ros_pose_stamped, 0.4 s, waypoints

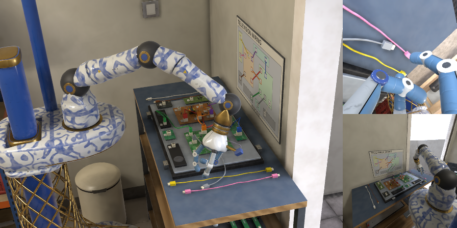R 450 -387 70, -42 -16 -89, -87 -21 45, 37, tips 0 28 102, 23 13 147, -23 13 147. Base. Camera 105 -1684 1053, 16 86 -49, 97 -22 -6
pose: {position: {x: 0.4499, y: -0.3873, z: 0.0697}, orientation: {x: 0.768, y: -0.597, z: -0.119, w: 0.199}}
gripper: {position: 0.0375}
thumb: {thumb_x: 0.0000, thumb_y: 0.0280, thumb_z: 0.1021}
index: {index_x: 0.0230, index_y: 0.0128, index_z: 0.1468}
middle: {middle_x: -0.0225, middle_y: 0.0127, middle_z: 0.1467}
base: {forward: 0.0000, left: 0.0000, turn_left: 0.000}

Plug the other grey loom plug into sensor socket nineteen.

pose: {position: {x: 0.4501, y: -0.3873, z: 0.0620}, orientation: {x: 0.768, y: -0.596, z: -0.118, w: 0.201}}
gripper: {position: 0.0380}
thumb: {thumb_x: 0.0000, thumb_y: 0.0277, thumb_z: 0.1014}
index: {index_x: 0.0235, index_y: 0.0126, index_z: 0.1469}
middle: {middle_x: -0.0233, middle_y: 0.0131, middle_z: 0.1475}
base: {forward: 0.0000, left: 0.0004, turn_left: 0.000}
